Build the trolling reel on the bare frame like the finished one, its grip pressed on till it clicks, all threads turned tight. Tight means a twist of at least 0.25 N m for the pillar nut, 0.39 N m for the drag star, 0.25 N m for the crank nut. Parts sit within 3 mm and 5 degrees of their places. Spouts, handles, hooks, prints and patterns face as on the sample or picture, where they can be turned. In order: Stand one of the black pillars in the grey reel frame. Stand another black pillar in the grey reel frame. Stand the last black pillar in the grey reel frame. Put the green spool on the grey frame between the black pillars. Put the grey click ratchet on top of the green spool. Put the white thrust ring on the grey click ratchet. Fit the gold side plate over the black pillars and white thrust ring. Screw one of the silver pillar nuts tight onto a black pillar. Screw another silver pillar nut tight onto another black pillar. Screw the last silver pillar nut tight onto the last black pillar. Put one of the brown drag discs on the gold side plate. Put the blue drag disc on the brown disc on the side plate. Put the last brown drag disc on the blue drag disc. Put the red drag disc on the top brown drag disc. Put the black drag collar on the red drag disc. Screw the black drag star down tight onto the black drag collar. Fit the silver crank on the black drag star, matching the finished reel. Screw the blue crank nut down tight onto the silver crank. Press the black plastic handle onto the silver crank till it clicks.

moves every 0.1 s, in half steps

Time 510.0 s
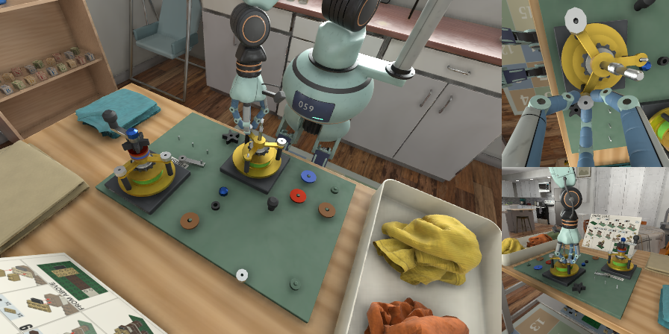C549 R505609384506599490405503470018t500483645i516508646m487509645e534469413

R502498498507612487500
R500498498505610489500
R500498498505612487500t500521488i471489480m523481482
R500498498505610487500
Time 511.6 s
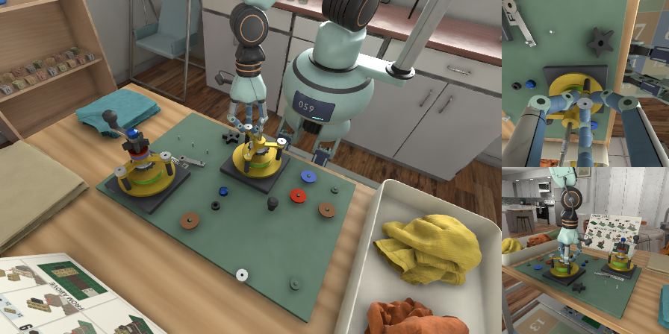C549 R506609384508599487589499546020t500482646i515509645m485508646e533469413

R500496502491500494500t500496500i502501500m497501500
R498498502491500496500t500496500i502502500m497501500
R498498500m498500499
Rt500499500m499500499
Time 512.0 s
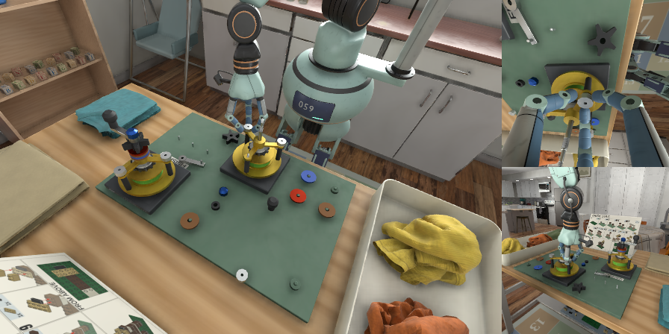C549 R505609384510598482589499546027t500477646i517511645m481509646e532469414

hold
hold
Rt500496500i505503500m495504500
Rt500495501i506503501m495504501
Rt500495501i506503501m495504501
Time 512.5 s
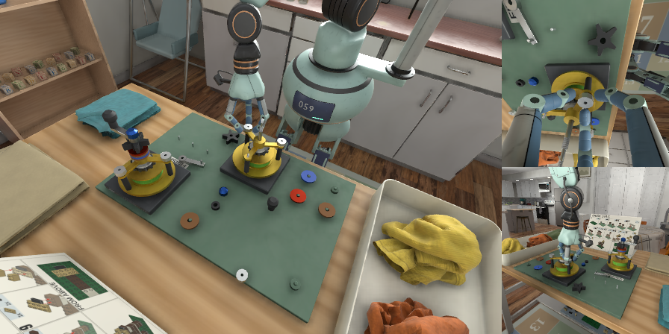C549 R505609384510598482589499546035t500474646i521513645m478512646e532469414

hold
Ri502501501
Rt500499500i502500501m499501500
R500500500498486502500
R500500500494460507500
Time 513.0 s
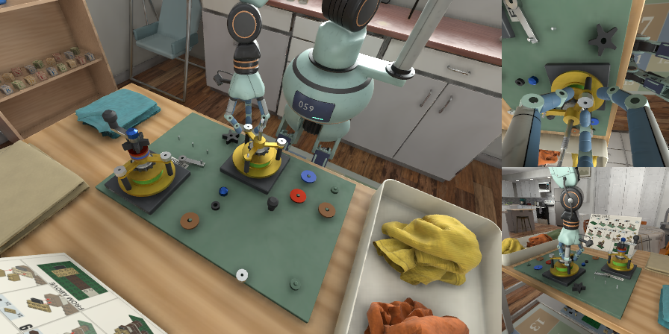C549 R505609384510598482587500549041t500472647i524514647m476514647e532469414

R500500500493432513500
R500500500492410517500
R500500500490400518500
R500500500487398520500
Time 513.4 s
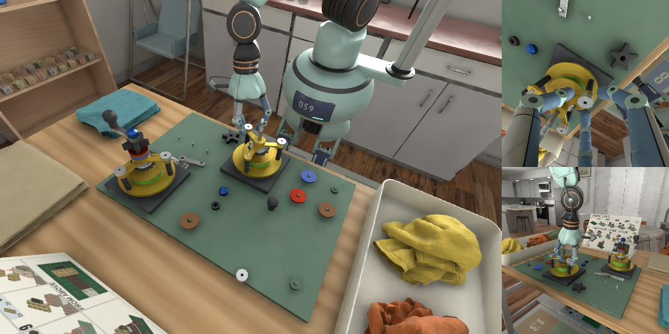C549 R505609383511598482541512591041t500472647i525514647m475514647e532469414

R500500500489396520500
R500500500489394520500
R500500500489396520500
R500500500489396520500
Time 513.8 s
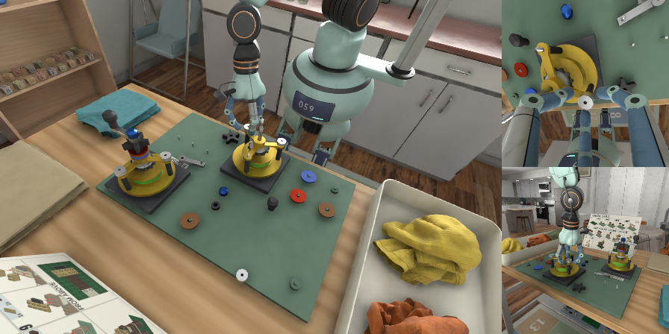C549 R505609384510598482463520590041t500472647i525514647m475514647e532469414

R500500500490396518500
R500500500489394520500
R500500500487396520500
R500500500490396518500
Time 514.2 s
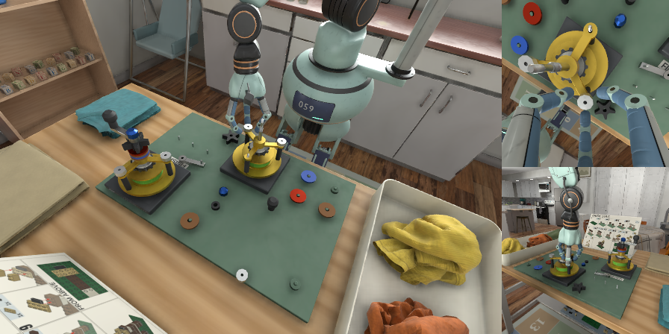C549 R505609383510598482408516535041t500472647i525514647m475514647e532469414

R500500500489394520500
R500500500489396520500
R500500500491396521500
R500500500495396521500
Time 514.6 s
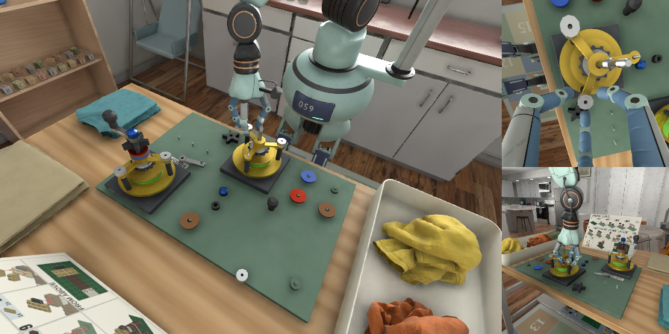C549 R505609384510598483410502457041t500472647i525514647m475514647e532469414

R500500498501404521500t500511500i490495500m510495500
R500500498504420517500t500508497i489494496m510494496
R500500498504448511500t500504500i496498500m503498500
R500502500503476505500t500504500i496498500m504498500
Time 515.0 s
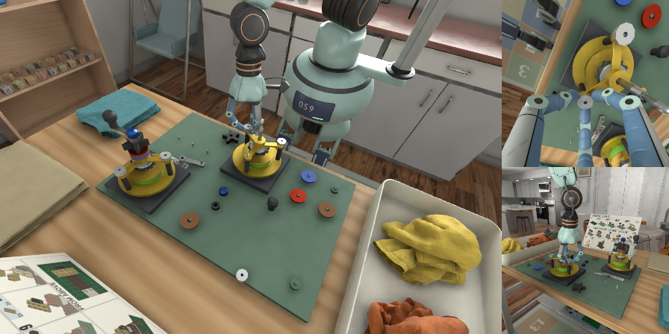C549 R505609383506599489450494414024t500479645i517510645m483510645e534469413

Rt500502502i503501502m497502502
Rt500504501
R502500500500516498500t500508496i488493494m511494495
R500502500501542496500t500515491i478487487m521488488
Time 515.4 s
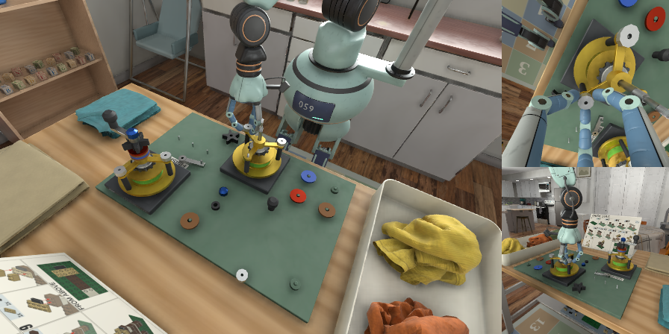C549 R506609384506599490448494415024t500482647i517510646m482510646e534469413

R500502500504568493500t500516491i477487486m522487487
R500500500507590489500i479489487m519489488
R500498500507602489500t500516491i477489485m519487487
R500498500507606489500t500519489i473487482m522485484
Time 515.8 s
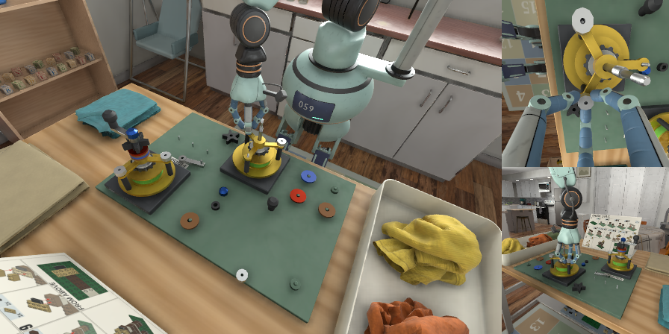C549 R505609384506599490408502462019t500483645i516507645m486509645e534469412

R500500500505606487500t500522487i470486479m525483482
R500498500505606487500t500523486i469485477m527482480
R500498500507606489500t500524485i469485477m527482479
R500498500507608489500
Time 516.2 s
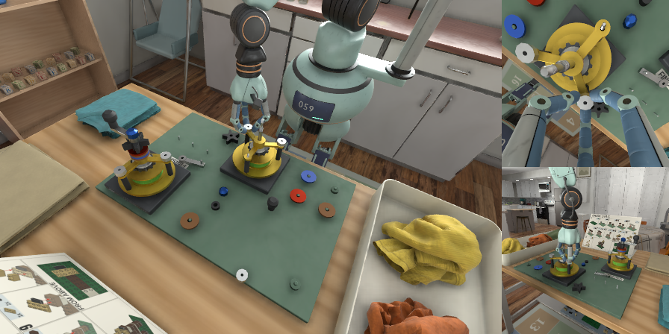C549 R505609384506599490409510539018t500483645i516507645m486508644e534469412

R500498500505608487500
R500498500505606487500
R500498500507608487500
R500498500507604489500
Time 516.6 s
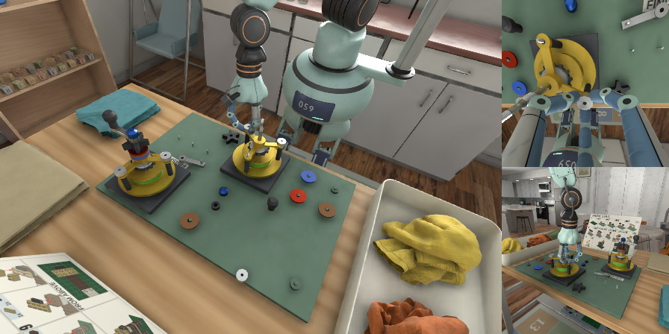C549 R505609384506599490467512594018t500483645i515506644m486508644e534469412

R500498500505606489500t500525484i468486478m528481478
R500498500505606487500
R500498500505608487500t500523486i472487481m526482480
R500498500507606487500t500525484i470485478m529481476
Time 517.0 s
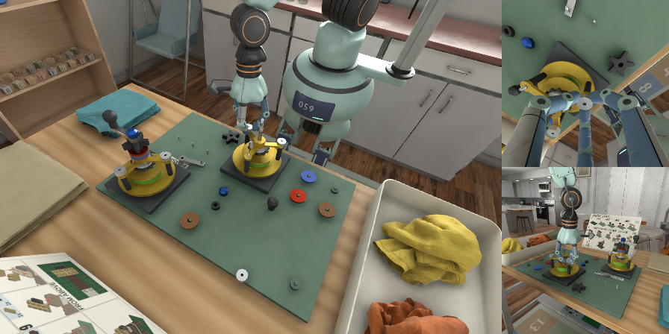C549 R505609384506599490546507589018t500483645i514507644m484508645e534469412

R500498498505596489500t500520488i476488485m525484482
R500498498504580491500t500517491i480490489m521486486
R500498500500554492500t500509496i489495495m511492494
R500496500495524493500t500500501i499500500m500499500
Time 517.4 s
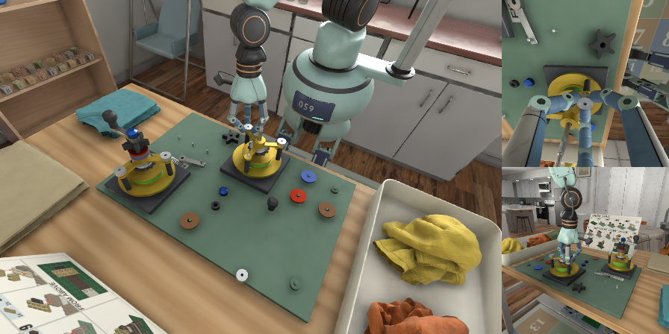C549 R505609384506599489588500548019t500483645i515507644m485509646e534469413

R500496502491506494500t500498500i501501500m498500500
R500498502489500493500t500497500i502502500m496501500
R500500500491498496500m497500499
R500500500t500498499
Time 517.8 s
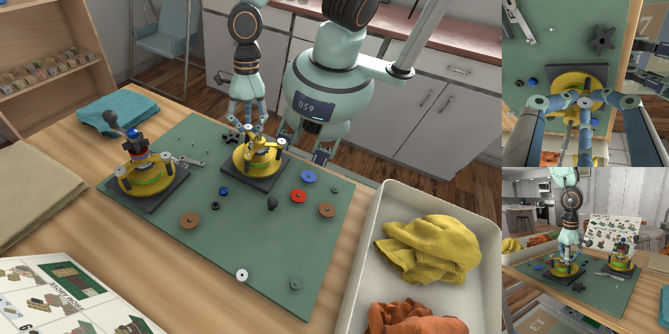C549 R505609384510598483589499546025t500479646i518508645m481510646e532469414

R500500500i500501500
hold
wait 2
Rt500495501i505504501m495504501
Rt500494501i507505501
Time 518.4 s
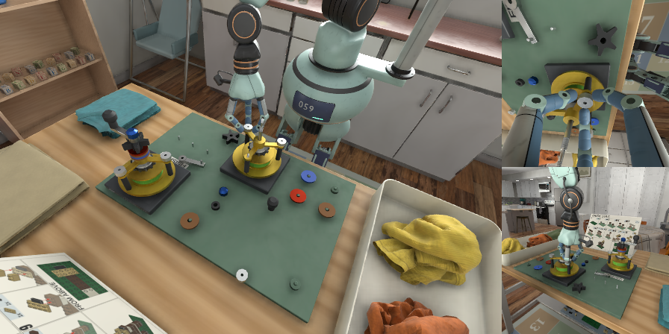C549 R505609384510598482589499546031t500476645i519511645m479511646e532469414

Rt500494502i506504502m495504501
Rt500496501i504503501
Rm498502500
hold
R500500500500488502500
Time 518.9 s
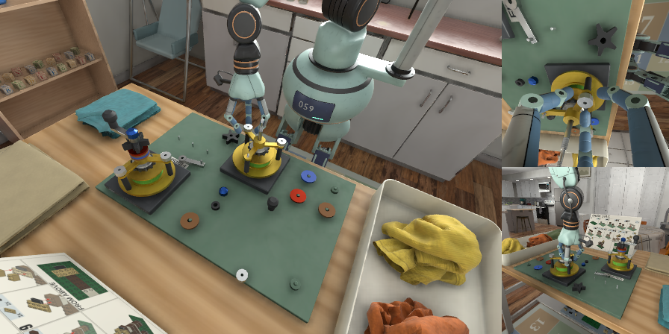C549 R505609384510598482589499546042t500471647i525514646m475514646e532469414

R500500500497466505500
R500500500493442511500
R500500500491420514500
R500500500490410516500
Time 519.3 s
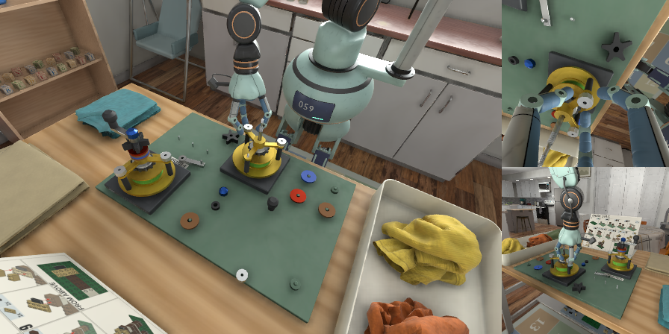C549 R505609384511598482563507577042t500471647i525515646m474515646e532469414

R498500500490406518500
R500500500490406518500
R500500500490406518500
R500500500494406519500
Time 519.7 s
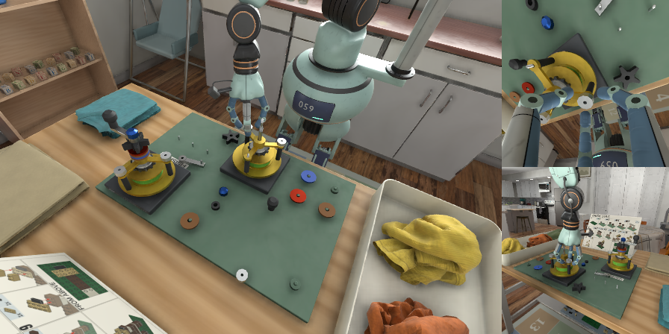C549 R505609384511598482495519598042t500471647i525515646m474515646e532469414

R500500500498408520500
R500500498500416518500t500512500i490494500m510494500
R500500498505430515500
R500500498506454512500t500511500i490494500m510494500
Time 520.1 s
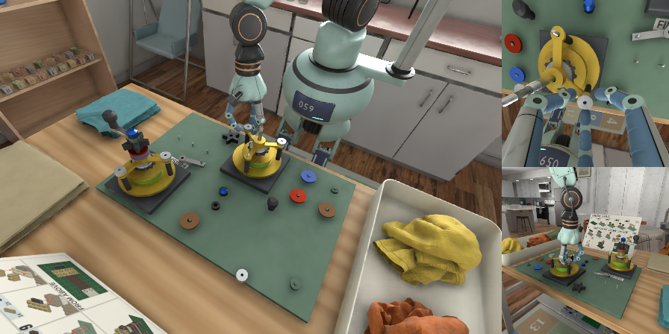C549 R505609384507599488436514575028t500479647i519511647m480511647e533469413

R500502498501480504500t500508496i490494495m511494495
R502502500500496500500t500517490i479488486m521488486
Rt500522486i473484480m528484479
Rt500524486i472484479m529484479
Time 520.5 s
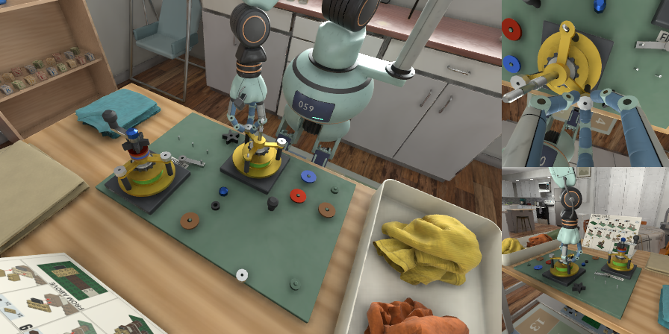C549 R505609383506599490429512569019t500483645i515508645m485509645e534469412

R500498500t500525485i469483476m530482477
Rt500529481i465481470m533479471
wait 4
R500496502
hold
hold
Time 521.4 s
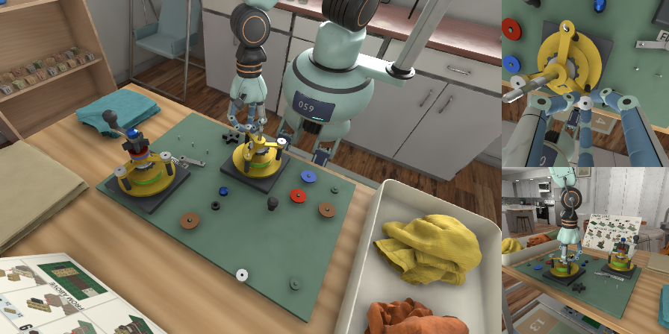C549 R506609383506599490429512569018t500483645i515508645m486509645e534469412

R498496502500522498500i464482470m532478471
R498496502503542497500
R500496502503548495500
R500496502503548495500
